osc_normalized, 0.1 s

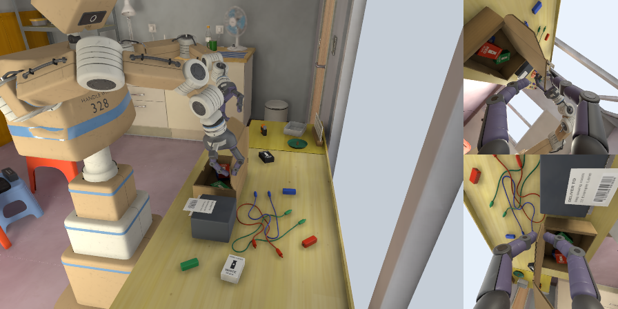R 544 -165 163, 22 18 -96, -98 7 -21, 8, tips 0 -13 146, 0 12 146. L 513 115 236, 38 -82 -43, 68 -8 73, 39, tips 0 28 146, 0 -28 147. Base. Camera 671 -916 633, -14 87 -48, 99 16 0

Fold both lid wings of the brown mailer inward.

[0.000, 0.000, 0.000, 0.000, 0.000, 0.000, 0.88, 0.000, 0.000, 0.000, 0.000, 0.000, 0.000, 0.035, 0.023, -0.020, 0.125, 0.106, 0.083, 0.37, 0.000, 0.000, 0.000, 0.000, 0.000, 0.000, 0.000, 0.000, 0.000]
